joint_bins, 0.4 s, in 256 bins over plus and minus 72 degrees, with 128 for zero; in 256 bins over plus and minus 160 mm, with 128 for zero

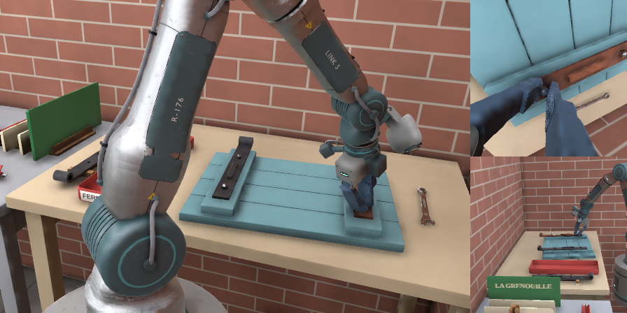R joints 43 13 122 11 26 67, 416 -336 57, 31 -18 -93, 81 -46 36, 12. Torso joints 29. Base. Camera -460 -280 518, 88 23 -41, 27 -96 4

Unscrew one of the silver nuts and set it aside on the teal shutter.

136 132 122 153 145 54 30 128 128 128 128
